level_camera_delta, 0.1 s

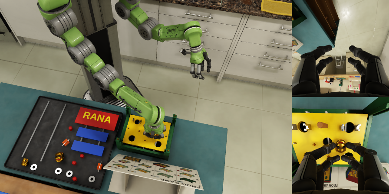R 40 1264 527, 2 100 7, 98 -1 -19, 23, tips 19 -18 145, 18 21 145, -18 9 141, -18 -8 141. L 290 1113 801, 31 90 -29, 59 6 81, 43, tips 18 30 146, 18 -29 146, -18 -30 146, -18 29 146. Base. Camera 1363, 0 86 51, 100 0 0

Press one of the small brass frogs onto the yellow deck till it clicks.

R497471498500500500535t500480501i500518501m500524504r500476504 L500500500500500500499t500499500i500500500m500500500r500500500 B500500500
